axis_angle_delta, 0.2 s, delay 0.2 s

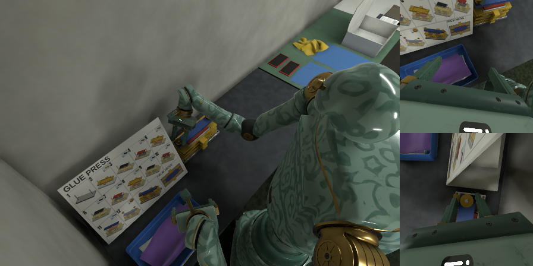R 541 -206 112, 10 48 -87, 98 -20 0, 40. L 400 109 213, 27 -57 -78, -90 -44 1, 110. Base. Camera 315 383 992, 13 -59 -80, -98 -21 0

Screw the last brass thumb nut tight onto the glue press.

right position: 0.0 0.0 0.0; gripper: 1.6
left position: 0.0 0.0 0.0
